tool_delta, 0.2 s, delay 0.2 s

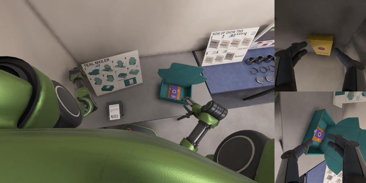R 326 739 219, -31 71 63, -31 -71 64, 39, tips 0 -29 145, 12 27 147, -12 27 146. L -493 891 578, 14 77 62, -99 10 9, 70, tips 0 44 146, 12 -43 147, -12 -43 147. Base. Camera 919, 0 92 38, 100 0 0

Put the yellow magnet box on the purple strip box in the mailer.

R500500500500500500501t500500500i500501500m500500500 L505502509500500500484t500490499i500508500m500508500 B500500500
